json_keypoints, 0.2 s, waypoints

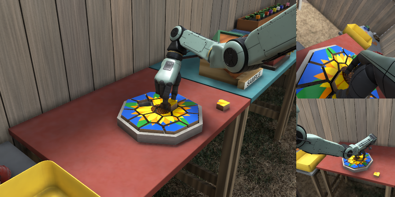R 634 -163 71, 0 0 -100, -13 99 0, 31, tips 19 21 149, 20 89 150, 8 54 76, -14 52 67. Base. Camera 96 667 606, 54 -70 -47, -79 -61 0
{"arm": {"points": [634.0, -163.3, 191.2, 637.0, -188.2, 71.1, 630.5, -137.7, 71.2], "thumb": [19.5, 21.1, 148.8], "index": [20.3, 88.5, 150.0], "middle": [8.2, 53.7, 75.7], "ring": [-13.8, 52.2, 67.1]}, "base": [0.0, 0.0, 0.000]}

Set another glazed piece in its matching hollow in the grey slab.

{"arm": {"points": [634.0, -163.3, 187.4, 636.1, -180.6, 67.3, 631.9, -145.8, 67.4], "thumb": [20.6, 40.1, 145.7], "index": [21.8, 70.4, 146.9], "middle": [8.2, 52.9, 76.3], "ring": [-13.7, 52.3, 67.2]}, "base": [-0.2, 0.0, -0.001]}
